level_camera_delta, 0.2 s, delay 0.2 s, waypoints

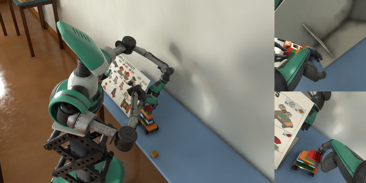R 101 1131 1235, 1 100 2, 90 -2 44, 26, tips 14 23 124, 24 62 125, 6 64 124, -10 43 56, -22 42 51. L 143 1202 1436, -1 100 1, 88 0 48, 41, tips 15 -19 124, 24 -75 125, 6 -75 125, -10 -40 66, -21 -39 60. Base. Camera 1285, 2 63 78, 100 -3 0

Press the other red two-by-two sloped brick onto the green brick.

R500501499500499500485t503531490i497484495m500488495r501499500l501499500 L500500501500501500501t500501500i500500500m500500500r500500499l499500499 B500500499
